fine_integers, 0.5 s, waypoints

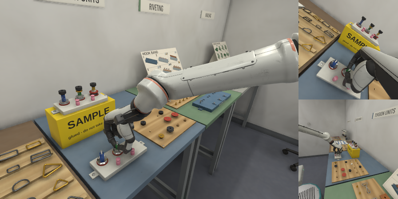R 653 -18 26, 1 5 -100, 96 -29 -1, 2, tips 24 49 155, 26 81 157, 9 63 92, -14 59 82, -31 59 74. Camera 369 363 441, 37 -83 -42, -90 -43 5
65279,-1790,2597,-24960,-18452,-549,186,2429,4898,15506,2565,8122,15706,920,6306,9160,-1442,5920,8164,-3061,5860,7382

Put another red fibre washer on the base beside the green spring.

65283,-1792,2565,-24958,-18451,-546,2367,2324,3339,15489,2330,9904,15611,919,6240,10056,-1441,5856,8693,-3061,5660,7882
